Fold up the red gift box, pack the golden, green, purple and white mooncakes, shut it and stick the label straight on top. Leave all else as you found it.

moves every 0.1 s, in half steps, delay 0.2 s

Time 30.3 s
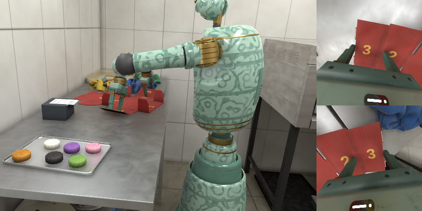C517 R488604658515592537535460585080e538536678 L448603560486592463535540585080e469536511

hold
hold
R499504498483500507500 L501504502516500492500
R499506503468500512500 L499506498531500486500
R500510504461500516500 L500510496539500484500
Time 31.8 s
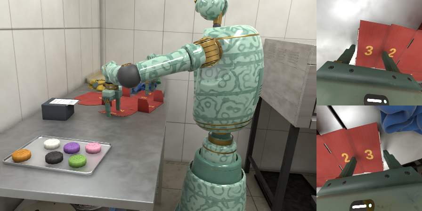C517 R488608662497600491537509593079e558544689 L447607558504600509537491592079e474545487

R494444485466500513500 L507444514534500487500
R491430473464500514500 L510430524536500486500
R488430464468500512500 L514430536531498486500
R481434447480500508500 L521434552520500492500
R475440434 L527440565
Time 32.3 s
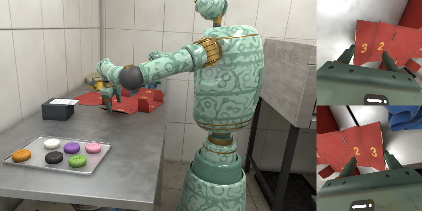C517 R487598658486593466534537586080e565544692 L448597561514593534535463586079e477544480

R471448423502500499500 L532448578498500501500
R467458416507500496491 L535458583492500502491
R465476412511500494500 L536476587488500504500
R464490410512500496481 L536490590488500504490
R467506416 L533506584
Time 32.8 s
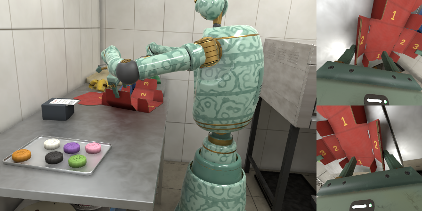C517 R480583641484590460533543584079e556539690 L455582578516590540533457584070e472540489

R471514423502500499500 L531514576
R482510453 L520512546
R494504480
L503498501501500502500
hold
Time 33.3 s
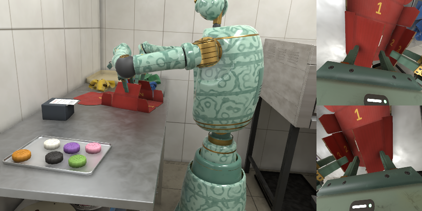C517 R472584621487593465534537586060e540539679 L463583598515593534534462586060e469539508

hold
hold
hold
R516492539500500500506 L484494461500500500506
R533488580500500500515 L467488420500500500515e507500431
R540488599 L462488400
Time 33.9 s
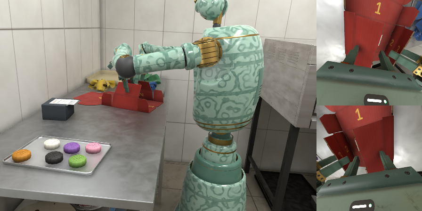C517 R472584621487593465534538586060e540539679 L463583598514593535534463586060e469539508

R539494597500500500505 L464494401500500500505
R539498597 L462500400
R544502588 L465496408497500499500
R563500546504500498500 L477464440488500504500
R582494498508500498500 L493432483480502508503
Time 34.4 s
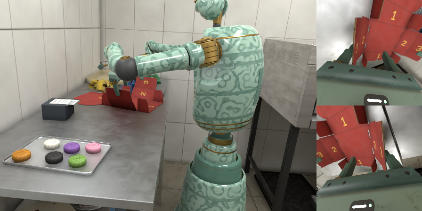C517 R480582642486593465534538586081e556537690 L455581578514593535534462586080e472538488

R597492470510500497500 L510436536472502510500
R603494460511500494473 L517464572470500511504
R591502446512500494500 L523498592472500510500
R577510428512500494460 L525522595478500509506
R560518412514500493460 L523544587484500508500
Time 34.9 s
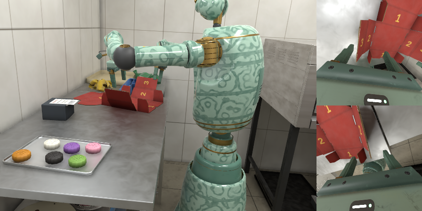C517 R502581645488595471535532588063e572534697 L452570574508598518537480591087e469527495

R548530407514500493476e436518477 L521560584488500506505
R528554424511500494500e437536470 L519574576491500505500
R512574446507500496500e456550471 L519582567493500504500
R502570465 L515592546
R499554480 L510598528499500503500
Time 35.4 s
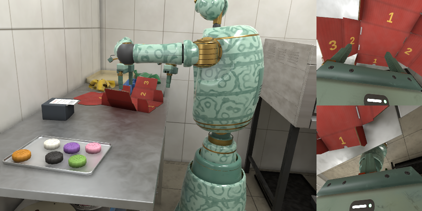C517 R517589625493598483537519591000e563537694 L458582597502600502537497593098e469529524

R498530492 L506592512
R499510498 L502574504501500502503
R500500500 L502550499
L502532499
hold
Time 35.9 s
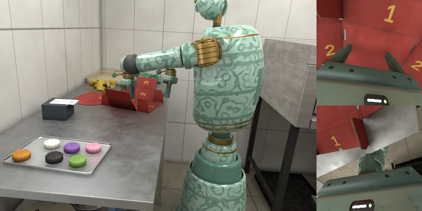C517 R517600620494598484537517591000e559545690 L460605604501600500537500593101e473541533

hold
hold
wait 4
R498500501
hold
hold
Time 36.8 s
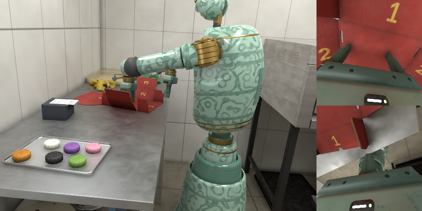C517 R517600620493598484537517591000e559545690 L460608604500600500537500593101e474543533

hold
R486504507 L502514499
R472508512 L502520499
R470494511
R473478509
R471468513500498500500
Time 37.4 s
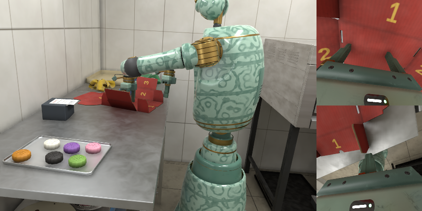C517 R514601622493598484537517591000e559545690 L460608604500600500537500593101e474543533

R465468516
R456470519
R452474521
R448482521
R446490522
